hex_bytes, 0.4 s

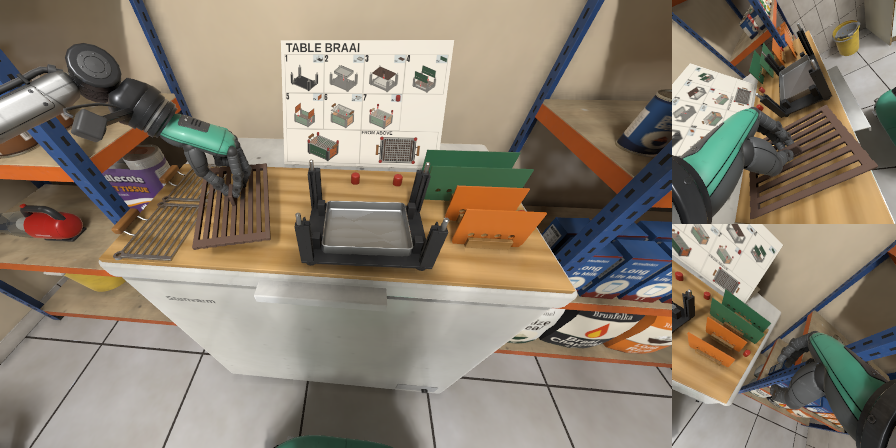R 411 135 262, 0 100 0, 9 0 100, 36, tips 15 21 124, 24 72 125, 6 73 125, -10 41 66, -21 39 60. L -197 287 369, 5 100 -1, -98 5 -20, 0, tips 15 -38 123, 24 -54 125, 6 -54 125, -10 -41 57, -21 -40 52. Base. Head 5 36. Camera 400, -1 72 69, 100 2 0

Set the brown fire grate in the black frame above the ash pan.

8008008008008008009F280080080080080080080080080080080080080080080088668E5377FE7D4437FFF8008008008008008008008008007FD7F17F9800800800800800800800800
